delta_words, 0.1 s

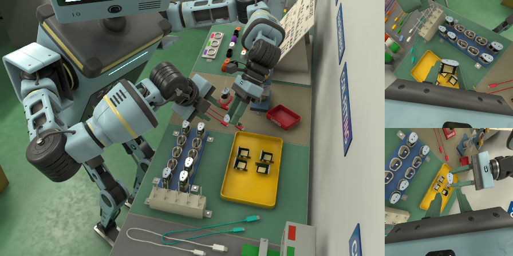R 49 674 809, 50 76 41, 60 -65 47, 36. L 117 753 870, -43 80 -41, -22 35 91, 39. Base. Camera 1720, 0 67 74, 100 0 0

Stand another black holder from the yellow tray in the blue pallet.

R right 3 down 4 away 1 tipaway 0 L left 10 up 13 near 12 tipaway 4 ccw 10 tipleft 11 close 6 B500500500
